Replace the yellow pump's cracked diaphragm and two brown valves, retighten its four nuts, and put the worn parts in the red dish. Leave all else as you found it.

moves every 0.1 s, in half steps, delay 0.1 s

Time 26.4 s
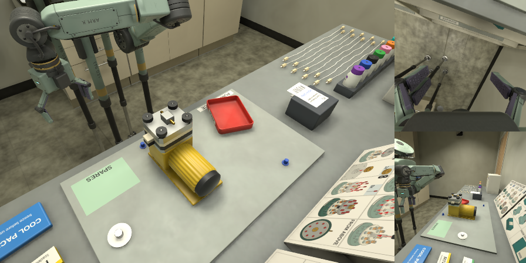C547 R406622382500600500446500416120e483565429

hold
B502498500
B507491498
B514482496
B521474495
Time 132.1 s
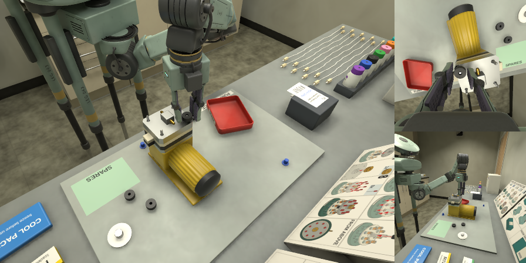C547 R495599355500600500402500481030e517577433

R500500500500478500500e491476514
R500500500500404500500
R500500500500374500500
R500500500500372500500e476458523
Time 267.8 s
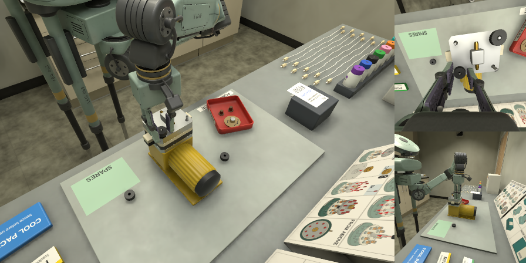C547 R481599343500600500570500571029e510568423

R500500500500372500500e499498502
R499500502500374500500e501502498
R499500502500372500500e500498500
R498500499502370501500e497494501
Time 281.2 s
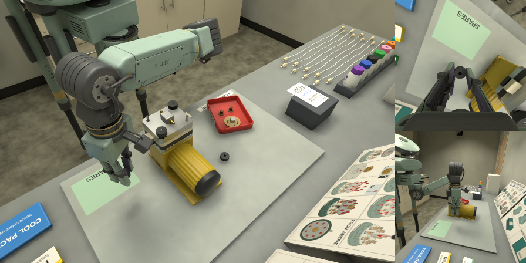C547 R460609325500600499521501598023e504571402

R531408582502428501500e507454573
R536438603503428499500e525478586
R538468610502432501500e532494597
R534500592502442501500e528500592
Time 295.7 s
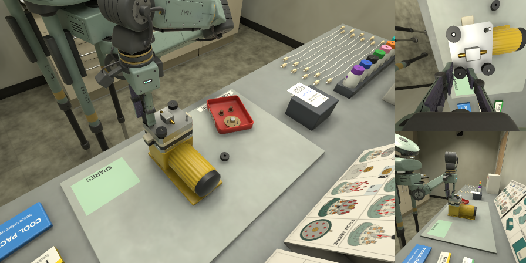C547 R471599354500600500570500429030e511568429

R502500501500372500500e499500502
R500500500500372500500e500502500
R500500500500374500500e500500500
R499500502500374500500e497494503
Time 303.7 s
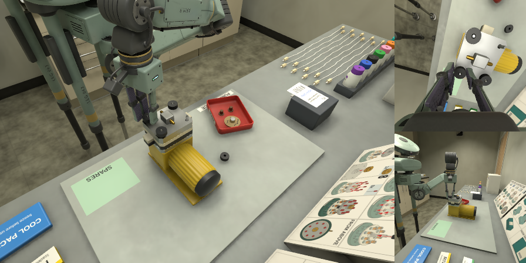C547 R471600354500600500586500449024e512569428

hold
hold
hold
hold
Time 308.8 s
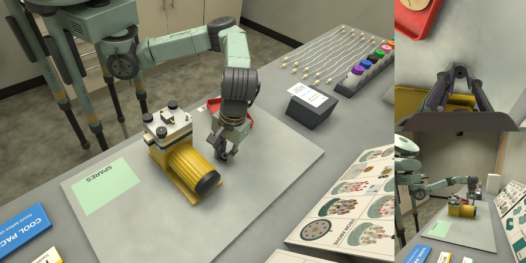C547 R522636352500600500576500435024e522590441

hold
R500470500500502500492
R498434499500506500500
R496400500500508500500
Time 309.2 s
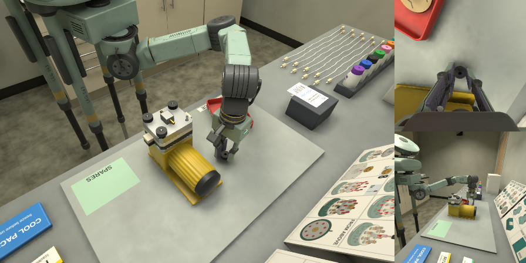C547 R522630352500600500575500433023e521587441

R490382503501512498500
R482374502501514498500
R471374502500514500500
R456386505500512500500
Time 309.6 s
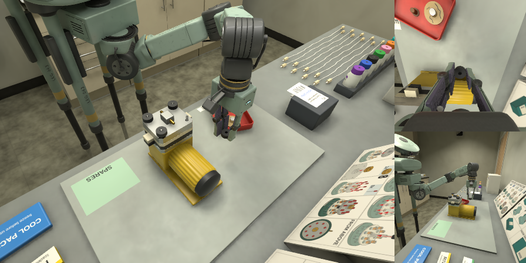C547 R519606353500600500569499427023e517576438

R438398507500514500500
R418434508502514501500
R405468509502512501500
R415504509502510501500
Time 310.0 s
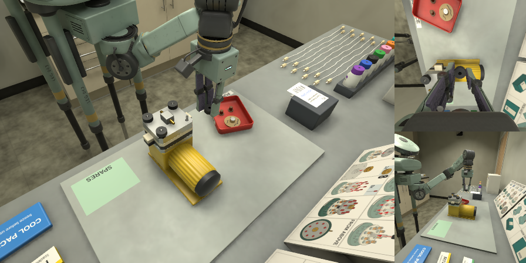C547 R503591354501600500561499421023e512568435

R438524507500508500500
R467524503
R489514502
hold
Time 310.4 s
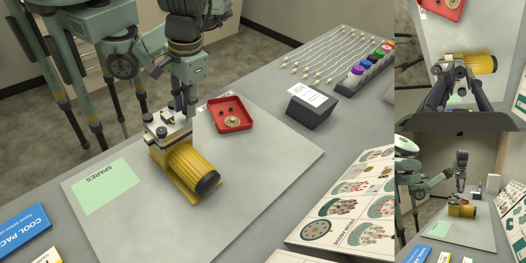C547 R495594355501600500559499419023e512568436

hold
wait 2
R501504498
R501506498501500503500
R501508498
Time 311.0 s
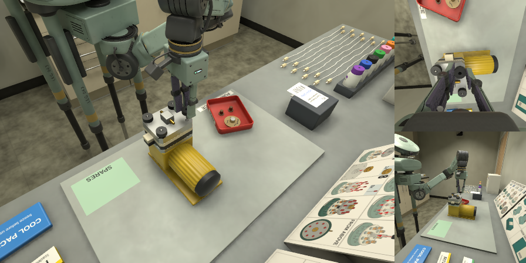C547 R495595355501600500559499419023e513569436

R500510500
R500510500
R500510500
R500510500
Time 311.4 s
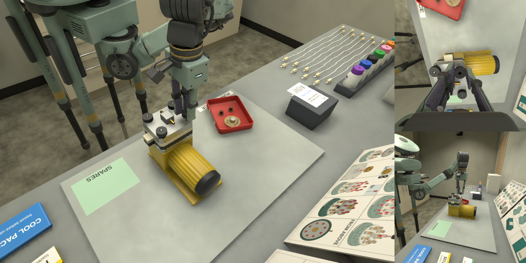C547 R495597355500600500559500419023e513570436

R500510500
R500508500
R500508500
R500506500
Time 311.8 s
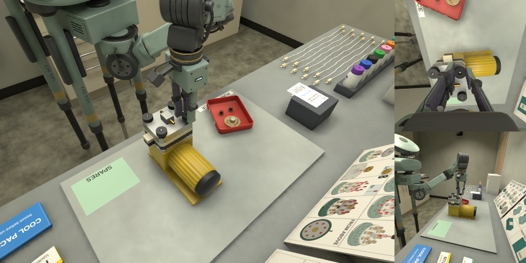C547 R495599355500600500559500419023e514571436

hold
hold
R500502500500550500500
R499502502500600500500
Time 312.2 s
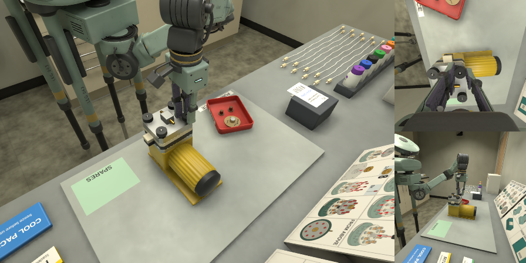C547 R495599355500600500549500413023e515572436

R499502502500624500500e514528486
R499502502500626500500e503506499
R500502500500630500500e501502503
R500502500500628500500e502504501
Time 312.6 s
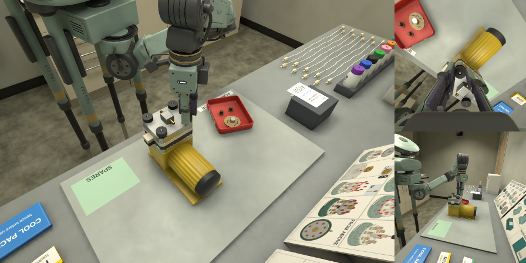C547 R495599355500600500464500407023e516576434

R500502500500626500500e500498504
R499502502500626500500e505510498
R499502502499626502500e505512498
R499502502499610502510e504512495
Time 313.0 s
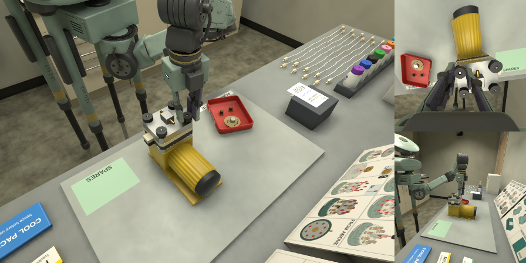C547 R495599355500600500405500469023e517577433

R500502500500528500507
R500502500500436500500
R500500500500386500500e477448528
R500498500500374500500
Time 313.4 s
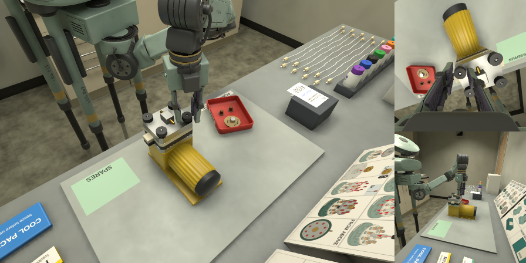C547 R495599355500600500412500452030e515572436

R501498498500372500500e480464518
R500500500500374500500e493490506
R501500498498372499500e502504501
R500500500498374499500e499500502
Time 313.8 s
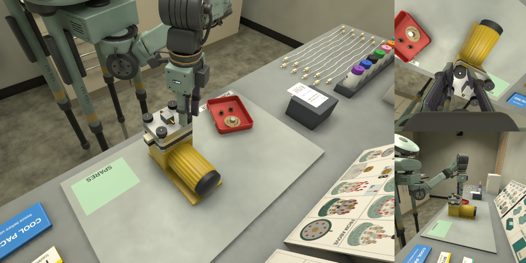C547 R495599355500600500483500401030e512568438

R500500500500372500500e499500502
R502500501500386500488e499500502
R500500500500470500500
R500500500500564500500
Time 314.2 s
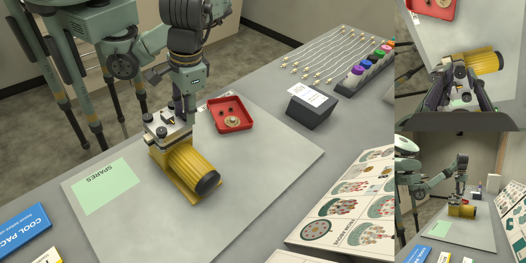C547 R495599355500600500546500411027e513568438

R500500500500616500500
R497500501500628500500e522542476
R497500501500628500500e511524487
R497500501502628501491e503506497
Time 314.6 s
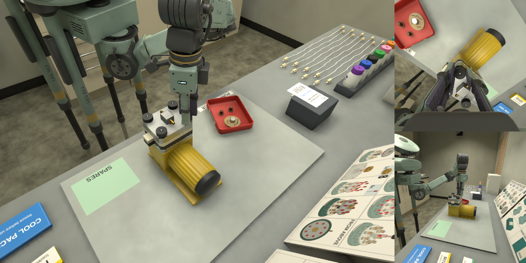C547 R495599355501600499465500406024e517576434

R499500502502628501500e499498502
R499500502502626501500e499500502
R499500502500628500500e500502500
R499500502500610500510
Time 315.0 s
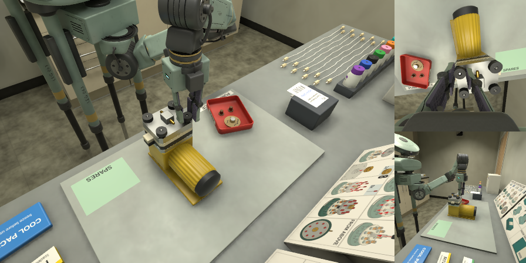C547 R495599355500600500405500469023e517577434

R499500502500528500507
R499500502502436501500e487470517
R500500500502384501500
R500500500500374500500
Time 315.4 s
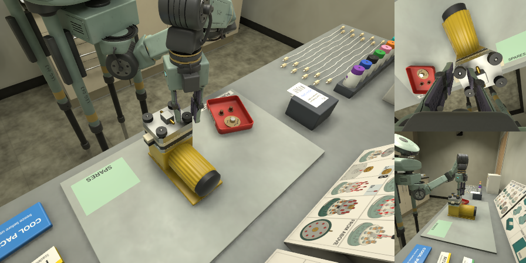C547 R495599355500600500413500451030e515573436

R501500498498372499500e480462520
R501500498500372500500e490484509
R500500500500372500500e497494503
R502500501500374500500e499498502
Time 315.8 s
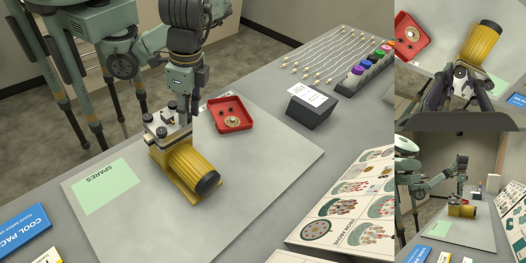C547 R495599355500600500483500401030e512568438

R502500501500372500500e501500503
R500500500500388500488e503506497
R500500500500470500500
R500500500500564500500
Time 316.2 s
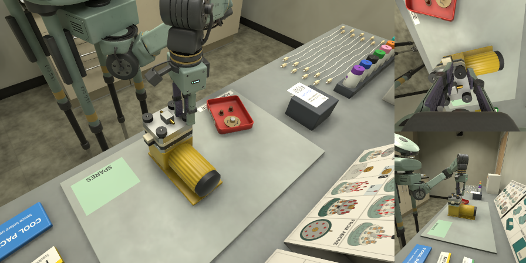C547 R495599355500600500546500411024e513569438

R500500500500616500500
R500500500500626500500e517536478
R498500499500626500500e507516492
R498500499500628500490e503506497
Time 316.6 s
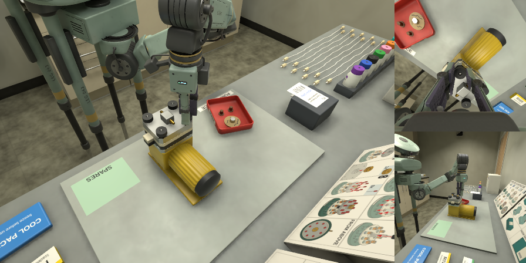C547 R495599355500600500465500406024e517576434

R497500501500628500500e500500500
R499500502500628500500e499496504
R499500502500626500500e503506499
R499500502500610500510
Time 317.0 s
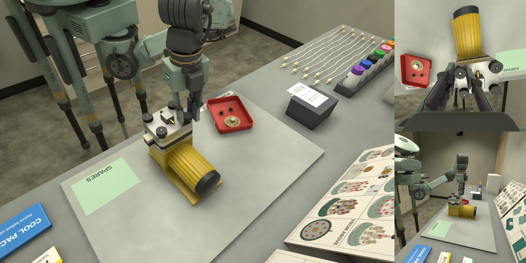C547 R495599355500600500405500469023e517577434

R497500501502528501506
R498500499502438501500e487470517
R500498500500384500500
R502498501500374500500
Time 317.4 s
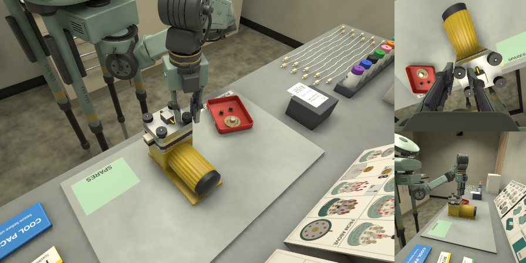C547 R495599355500600500413500450030e515573435

R500500500500374500500e476458523
R501500498500374500500e487478512
R500500500498374499500e496494505
R503500499498372499500e502504501
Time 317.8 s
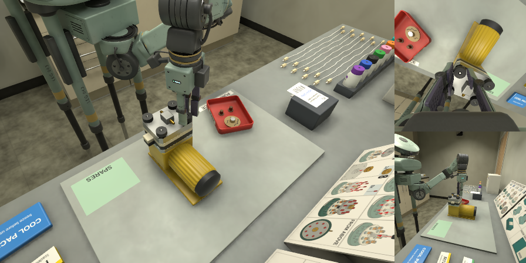C547 R495599355500600500483500401029e512567438

R502500501500372500500e499500502
R500500500500390500489e500498500
R500500500500472500500
R500500500500564500500
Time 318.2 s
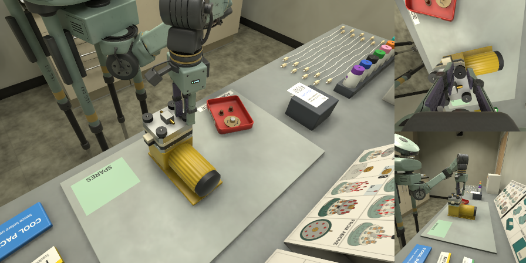C547 R495599355500600500546500411024e513568438

R499500502500616500500
R497500501500628500500e519540477
R497500501502630501491e509522486
R499500502502630501500e501506496
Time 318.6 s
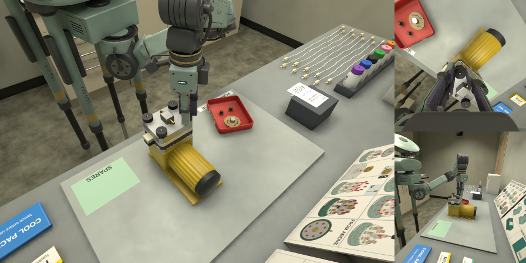C547 R495599355500600500464500407023e517576434

R499500502502626501500e499498502
R499500502500626500500e503508497
R499500502500630500500e504508495
R499500502500620500500e505514491
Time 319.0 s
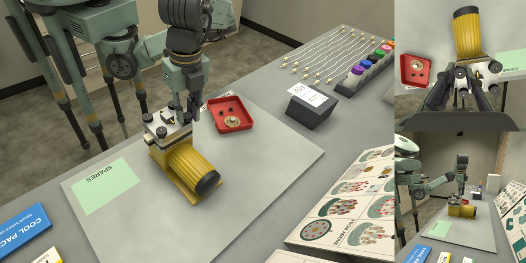C547 R495599355500600500404500470023e517577433

R499500502500576500500
hold
hold
hold
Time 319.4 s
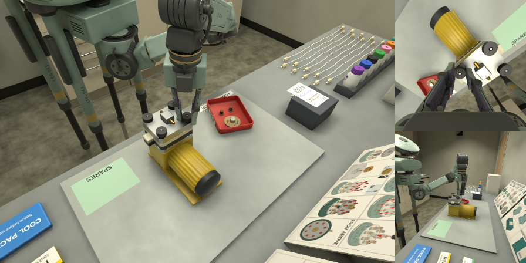C547 R495599355500600499400500503023e518579432

R499500502502450501510
R500500500502402501507
R500500500500374500500e473442533
R500500500498370499500
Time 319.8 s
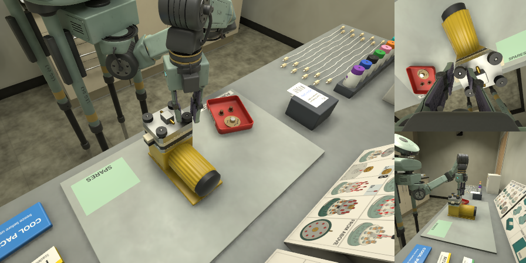C547 R495599355500600500412500452033e515572436

R500500500500370500500e480464520
R500500500500374500500e494490504
R503500499500376500500e503504499
R500500500500374500500e499498502
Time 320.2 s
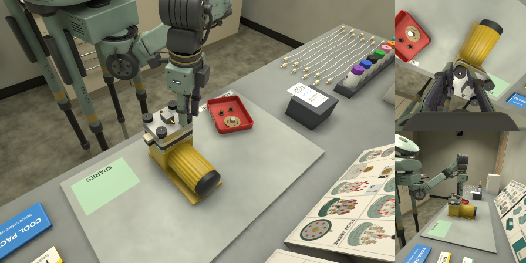C547 R495599355500600500484500401030e512568438

R500500500500374500500e500500500
R502500501500390500488e502502501
R500500500500472500500
R500500500500562500500
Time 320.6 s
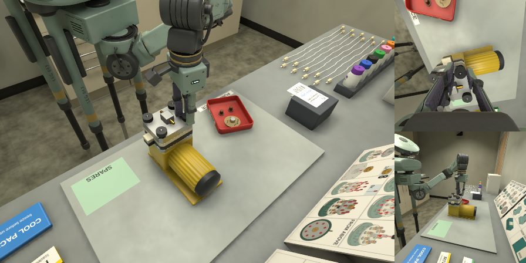C547 R495599355500600500546500411024e513569438

R498500499500616500500
R498500499500630500500e518538481
R498500499500630500500e507516492
R498500499499628502492e503506497
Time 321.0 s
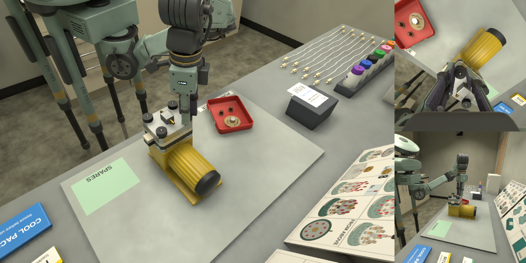C547 R495599355501600500464500407024e516576434

R497500501499626502500e500500500
R497500501500626500500e503506499
R497500501500628500500e503508497
R497500501500612500510
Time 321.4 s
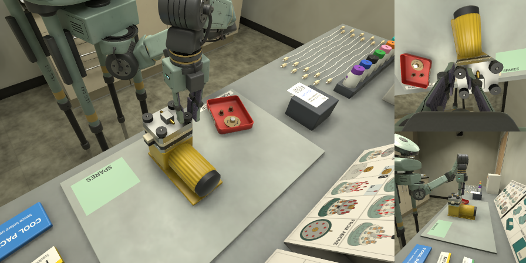C547 R495599355500600500405500468023e517577433

R497500501500530500506e499500502
R500500500500438500500
R500498500500384500500
R500498500499372502500e471442532
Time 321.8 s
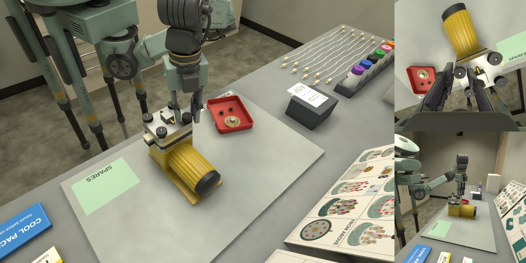C547 R495599355501600500413501451030e515573436

R501500498499372502500e479460522
R503500499500372500500e489480511
R503502499500374500500e499498502
R502500501500374500500e502502501
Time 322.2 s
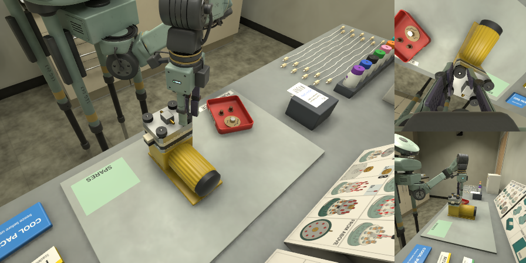C547 R495599355500600500484500401030e512567438

R499500502500374500500e503506499
R500500500500388500489e497496501
R500500500500472500500
R500498500500564500500
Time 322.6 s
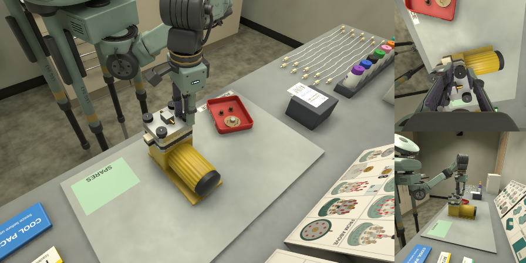C547 R495599355500600500546500411024e512568438

R499500502500618500500
R497500501500626500500e522548474
R497500501500628500500e512528485
R497500501500626500492e503504499
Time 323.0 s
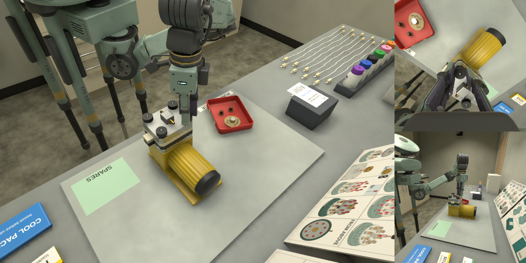C547 R495599355500600500464500407024e517577434

R499500502500626500500e499498502
R499500502500626500500e503504499
R499500502502628501500e505512493
R499500502502612501510e501504496
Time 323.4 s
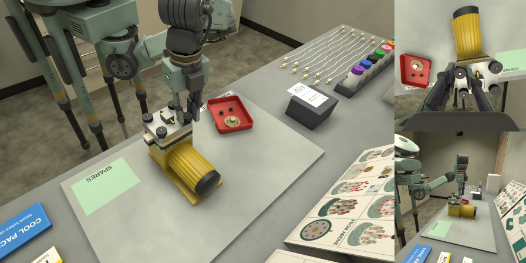C547 R495599355500600500405500470023e517578433

R499500502500528500506
R499500502500438500500
R500500500500384500500e474446529
R501500498500372500500e474448524
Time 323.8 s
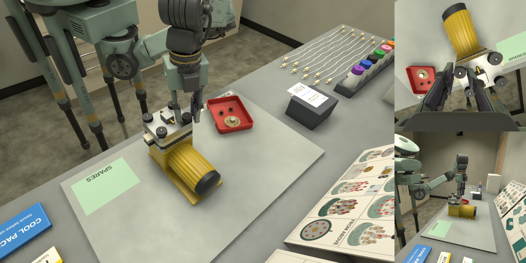C547 R495600355500600500413500451029e515572437

R501500498500372500500e484468515
R500500500500374500500e497494503
R502500501500374500500e499500502
R502500501500374500500e496494505
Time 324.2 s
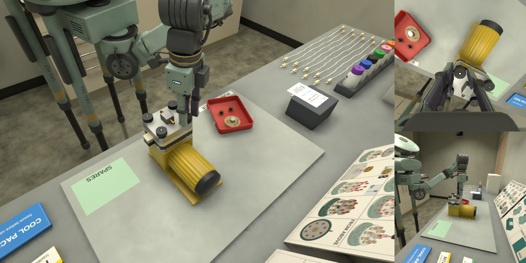C547 R495600355500600500484500401029e512568438

R500500500500374500500e497496503
R500500500500390500489e507512494
R500500500500472500500e522538482
R500500500500562500500
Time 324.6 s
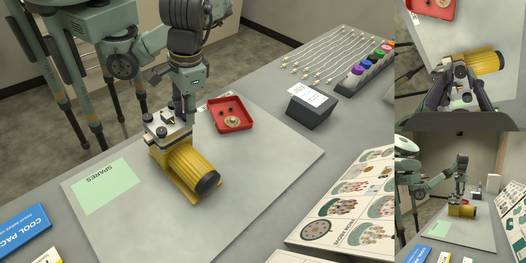C547 R495599355500600500546500411025e514570437

R498500499500616500500e526552471
R497500501500626500500e512528485
R497500501500630500491e503506499
R497500501500632500500e499500502
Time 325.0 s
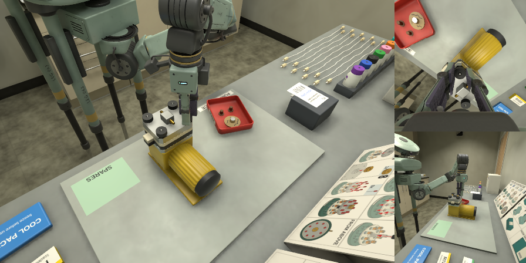C547 R495599355500600500465500406023e517577434

R497500501500630500500e500500500
R499500502502628501500e499498502
R499500502502630501500e504510495
R499500502502612501510
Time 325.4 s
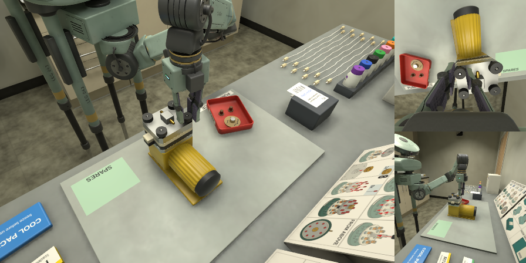C547 R495600355500600500405500468023e517577433

R499500502500530500507e501502498
R499500502500438500500
R499498502500386500500
R500500500500374500500
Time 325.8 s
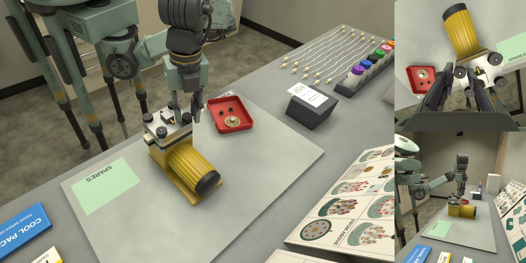C547 R494599355500600500413500451030e516574435

R501500498500374500500
R500500500500370500500e481468516
R500500500500374500500e496492505
R503502499500374500500e505508498
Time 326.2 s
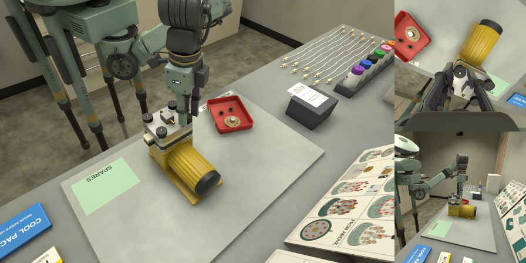C547 R495600355500600500483500401030e512567439

R503500499500372500500e503504499
R500500500500382500500e499498504
R500498500500422500500
R500500500500468500500
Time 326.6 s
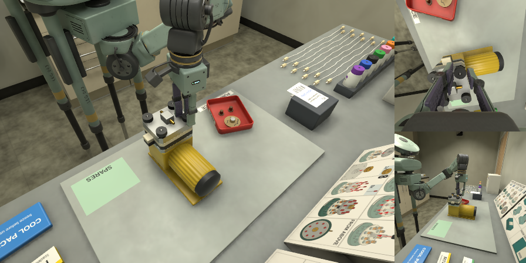C547 R495600355500600500557500418030e512567439

hold
hold
R500500500498552499488
R500500500498600499500
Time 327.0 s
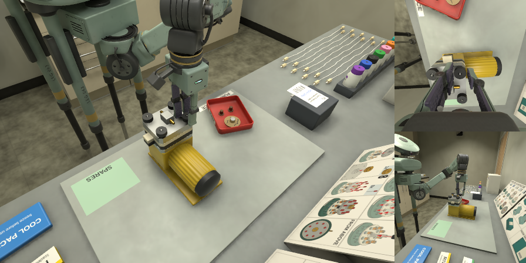C547 R495600355500600500549500413030e513568438

R500500500500624500500
R500500500502626501500e518538475
R498500499500628500500e509520486
R497500501500628500500e501504496
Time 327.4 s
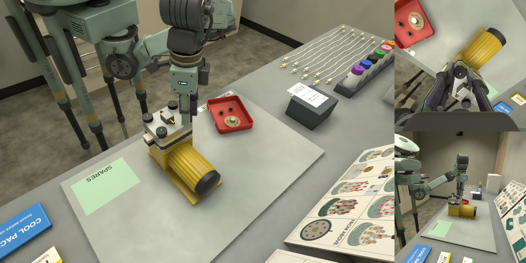C547 R495600355500600500464500407024e517577434

R497500501500626500500e497496501
R499500502501626498500e501504496
R499500502500628500500e501502498
R499500502500610500510
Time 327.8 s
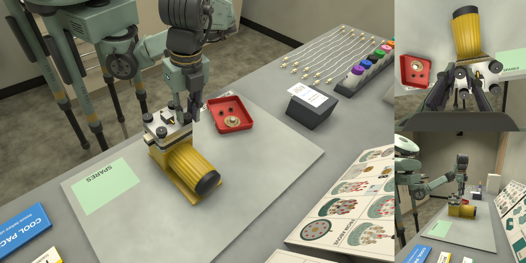C547 R495600355500600499405500470024e517577434

R499500502500528500506e497494503
R500500500500436500500
R500500500502382501500
R500498500500372500500
